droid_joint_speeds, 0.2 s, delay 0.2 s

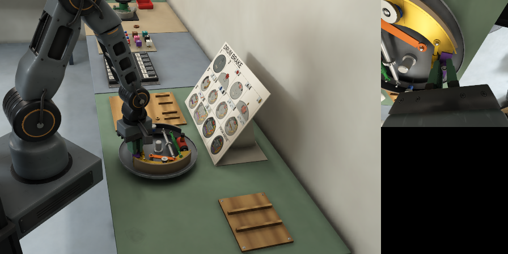R joints 20 20 142 -1 19 86, 322 -98 70, -1 0 -100, -96 28 1, 12. Torso joints 587. Base. Camera -394 -749 807, 70 44 -56, 57 -82 7

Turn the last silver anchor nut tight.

[0.00, -0.01, 0.02, 0.01, -0.05, 2.11, 1.00, 0.000, 0.000, 0.000, 0.00]
